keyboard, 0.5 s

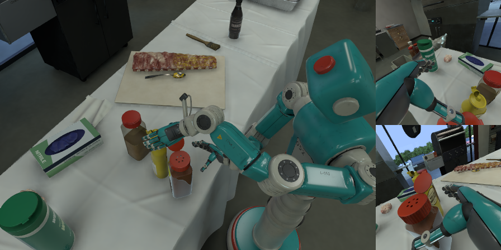R 32 750 473, -92 31 -23, -24 0 97, 63, tips 10 -19 75, 14 80 75, 3 81 76, -8 82 74, -19 79 59. L -71 601 458, -38 75 55, 82 0 57, 63, tips 10 19 75, 14 -80 75, 3 -81 76, -8 -81 74, -19 -79 60. Camera 949, 0 78 63, 100 -1 0

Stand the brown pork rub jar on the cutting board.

R> d7 r2 s15 e16 l1 middle 0 1 0 L> s1
